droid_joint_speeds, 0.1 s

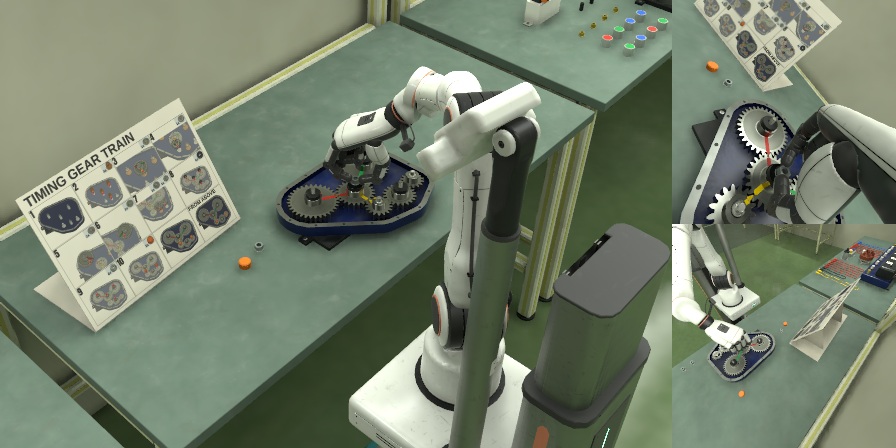R joints 41 8 114 32 61 -115, 524 -215 67, 5 0 -100, 88 48 4, 4, tips 24 47 154, 26 81 156, 9 64 89, -14 61 80, -31 59 73. Torso joints 370. Base. Camera -486 934 1322, 51 -54 -67, -73 -68 0

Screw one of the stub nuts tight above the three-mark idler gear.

[-0.17, -0.45, 0.52, 0.33, -1.13, 1.41, 1.00, 0.000, 0.000, 0.000, 0.000, 0.000, 0.000, 0.000, 0.000, 0.000, 0.000, 0.000, 0.000, 0.000, 0.000, 0.000, 0.000, 0.000, 0.000, 0.00]
